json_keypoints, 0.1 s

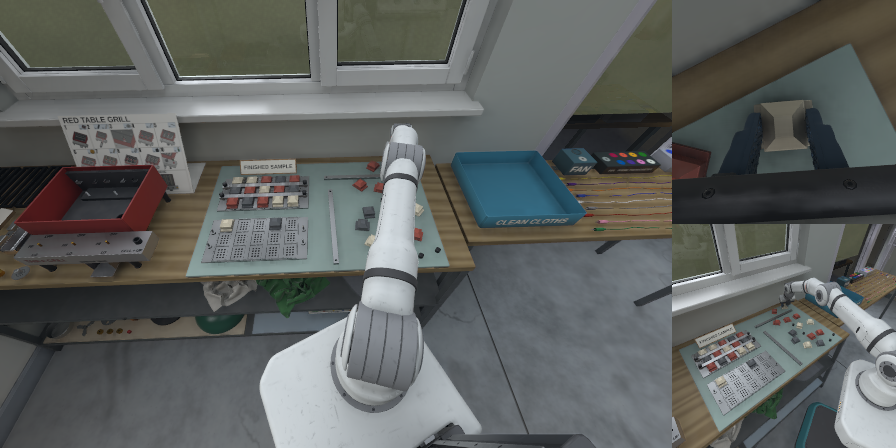R 699 -546 32, 29 -32 -90, -73 -69 1, 36. Base. Head -27 52. Camera -9 116 793, 55 -28 -79, -46 -89 0
{"arm": {"points": [664.6, -507.3, 140.6, 719.5, -526.6, 32.0, 679.1, -564.7, 32.6]}, "base": [0.0, 0.0, 0.000], "head": [-0.473, 0.908]}

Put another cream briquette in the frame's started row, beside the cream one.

{"arm": {"points": [664.6, -507.3, 142.9, 716.6, -529.4, 34.4, 682.2, -561.9, 34.9]}, "base": [-0.1, 0.0, 0.000]}
